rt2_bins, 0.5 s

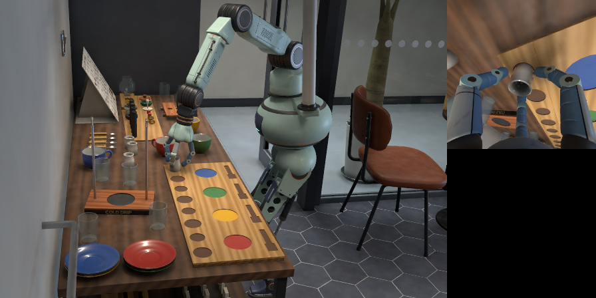R 445 415 47, 19 8 -98, -71 70 -8, 52, tips 0 -34 147, 30 17 147, -29 17 147. Base. Camera 444 2246 834, -9 -92 -37, -100 7 5

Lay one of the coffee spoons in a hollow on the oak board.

0 141 115 158 129 126 121 181 128 133 128 124 126 128 131 126 127 128 128 128
